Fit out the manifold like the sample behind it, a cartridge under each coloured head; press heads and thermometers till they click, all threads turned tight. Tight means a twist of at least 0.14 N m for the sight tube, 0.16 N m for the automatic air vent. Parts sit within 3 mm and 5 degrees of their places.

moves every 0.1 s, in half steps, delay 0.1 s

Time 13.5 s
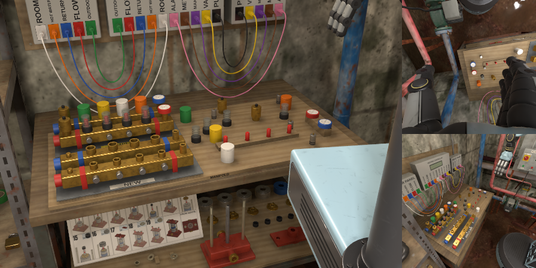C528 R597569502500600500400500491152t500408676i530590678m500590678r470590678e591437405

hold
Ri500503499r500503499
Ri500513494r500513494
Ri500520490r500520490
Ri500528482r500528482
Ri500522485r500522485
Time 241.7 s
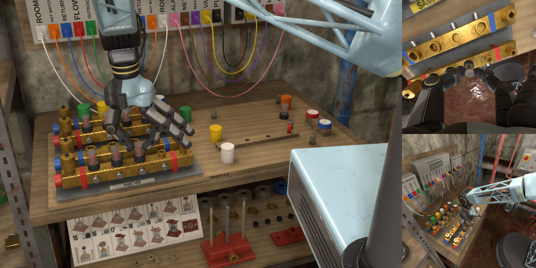C528 R457633479505600499599495484016t500480676i530626656m500520677r470626655e478502385

hold
hold
R503498499500500500500
R503498499500504500500t500507498i500497503m500494499r500497503
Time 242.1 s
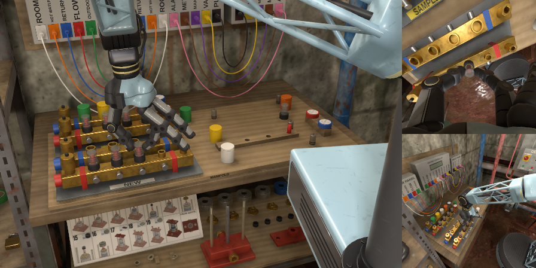C528 R457633479505600499598495479016t500480676i530626656m500520677r470626655e478502385

R503498499500514500500t500512495i500494505m500487496r500494505
R503500499500526500500t500517493i500493506m500479492r500493506
R503500499500536500500t500520491i500492506m500474489r500492506
R503498499500546500500t500522490i500492506m500472487r500492506
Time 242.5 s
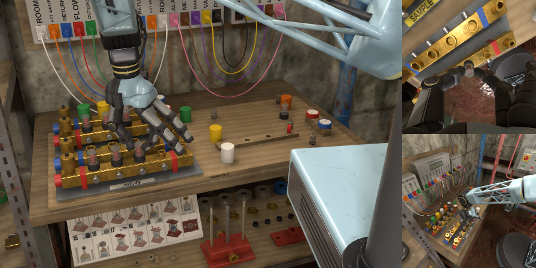C528 R457633479504600498594495466016t500481676i530620661m500519677r470620660e477503385

R503498499500554500500t500524489i500492506m500469485r500492506e490520492
R504498500498558499500i500492505r500492505
R503498497500558500500i500492505r500492505
R503498499500554500500i500492505r500492505
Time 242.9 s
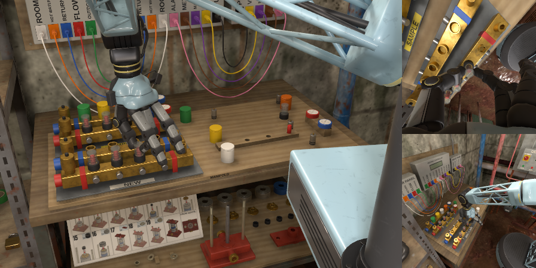C528 R457633479504600496573495432015t500481676i530610667m500519677r470610667e476506384

R503498497500550500500i500492505r500493504e492514493
R503498497500540500500i500492504r500493504
R503498497500522500500i500492504r500493504
Ri500493504r500494503
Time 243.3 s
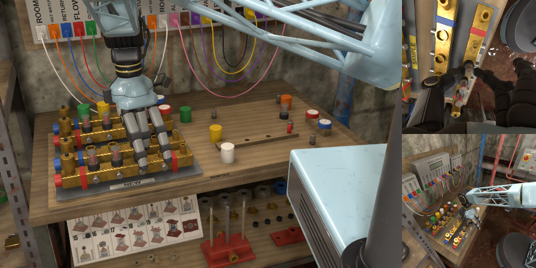C528 R457633479502600496548496413015t500481676i530601673m500519677r470602672e474509382

Ri500495503r500494503
hold
Rt500514495i500499500m500483493r500499501
R505496498t500501500i500502499m500498500r500502499
Rt500499500m500501500
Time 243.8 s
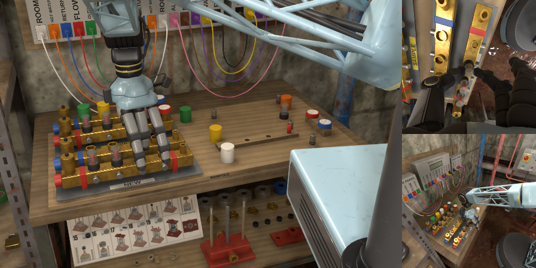C528 R457633479502600496548495412015t500481676i530595676m500519677r470596675e474509382

Rr500502499
Rt500500499
R502498501m500501500
R502492501t500497499m500505500
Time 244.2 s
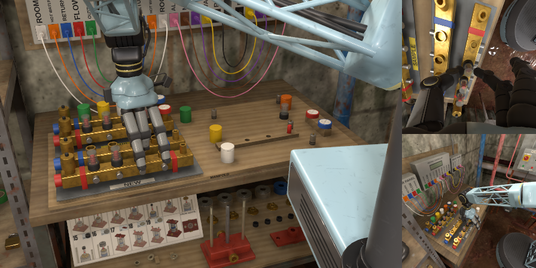C528 R457633479502600496547495412020t500477677i530597675m500520677r470598674e474509382

R502484501t500491499i500514492m500509501r500513493
R503478499t500489499i500519489m500509501r500519488
R503482499t500493499i500519488r500519488
R507488503500494500500t500498500i500514490m500502500r500514490
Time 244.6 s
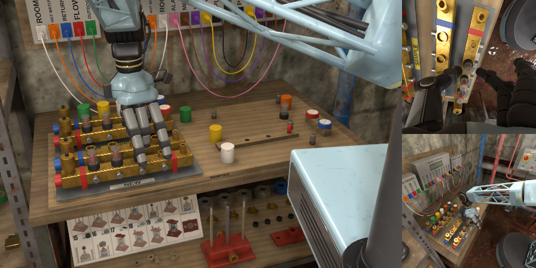C528 R458630479502600496547495412033t500471676i530608669m500527678r470609669e475507382

R522496511500480500500i500510492r500509493
R541498521500464500500m500499500e518474531
R565500532500446500500i500504497e544440563
R580500538500432500500i500502498e560428577
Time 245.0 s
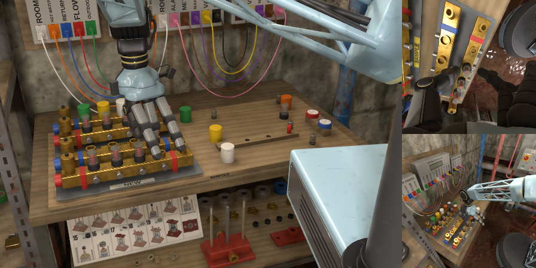C528 R461629481503600496556495417038t500468676i530622660m500530678r470623659e477503384

R584496542500426500500r500501499
R583498539500426500500
R581500539501428498500
R585500540501428498500
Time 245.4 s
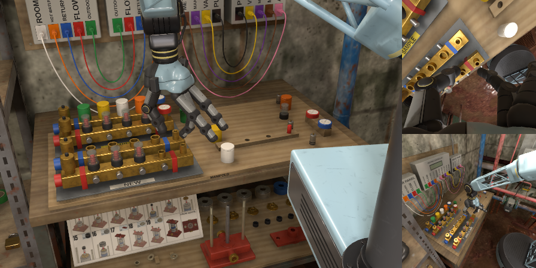C528 R480629490504600498593496462037t500469676i530624657m500529678r470624657e489490400

R583496539500428500500
R586498538500428500500
R585500540501428498500
R583500539501428498500e558474553
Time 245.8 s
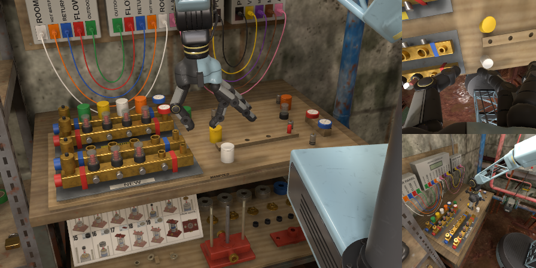C528 R498629499504600501598496517037t500469676i530624657m500529678r470624657e501482412

R583498539500426500500e565474554
R587498541500426500500
R590500540500426500500
R585498540500426500500
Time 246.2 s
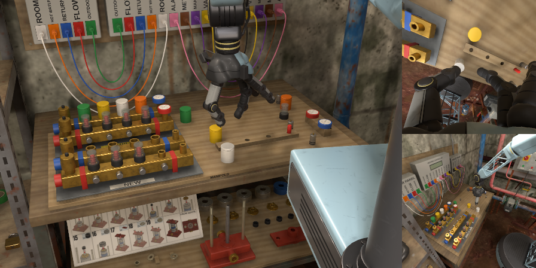C528 R517629508504600503574495567037t500469676i530624657m500529678r470624657e516477425

R583498539500428500500
R581498539500430500500
R581502539500430500500
R581506539500430500500
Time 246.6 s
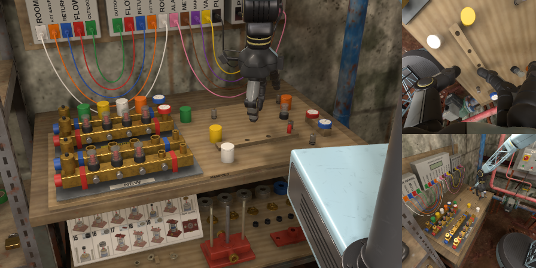C528 R535629517501600505527495596037t500469676i530624657m500529678r470624657e535472437

R580508538502430501500
R576524537502434501500
R571544532500440500500
R552548525500456500500
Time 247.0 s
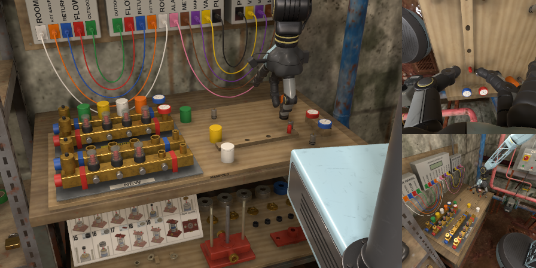C528 R552631525498600505475494597037t500469676i530624657m500529678r470625657e555473448

R529534514500476500500
R509514504
hold
R500502500
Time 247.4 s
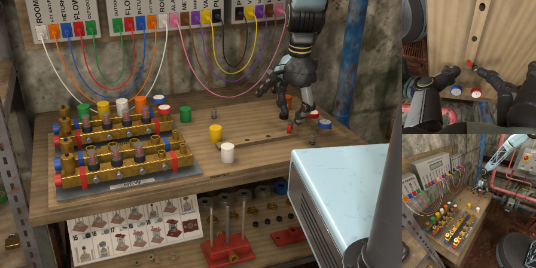C528 R559639529497600504454495589037t500469676i530624657m500529678r470624657e563478455

hold
hold
R497506501t500501500
R497516501500498500500t500504500m500496500
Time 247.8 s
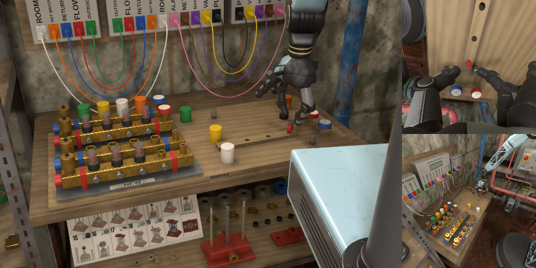C528 R559639529497600505455495589037t500469676i530624657m500529678r470624657e563478455

R497526501t500505500m500495500
R499532502t500505500m500495500
R500532500t500505500m500495500
R501526498t500505500m500495500
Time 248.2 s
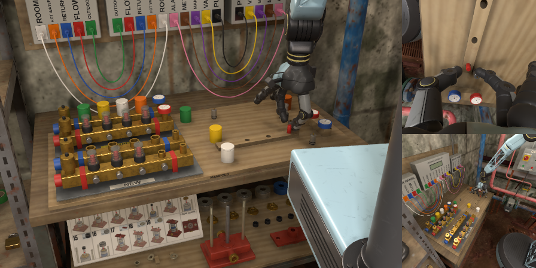C528 R559645530497600504454495588027t500473676i530624657m500524678r470624657e563482458

R501518498t500505500m500495500
R502512501t500505500m500495500
Rt500505500m500495500
Rt500505500m500495500
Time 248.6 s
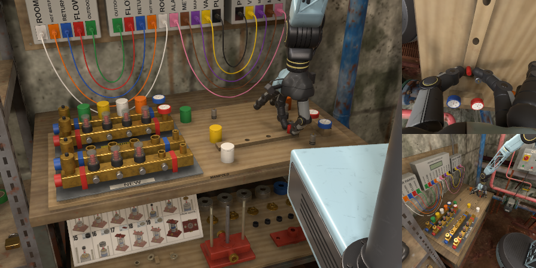C528 R559649529497600504454495588016t500479676i530624657m500518678r470624657e563485460

Rt500505500m500495500
Rt500505500m500495500
R500500500t500501499m500498499
Rt500504498i500498502m500493497r500498502
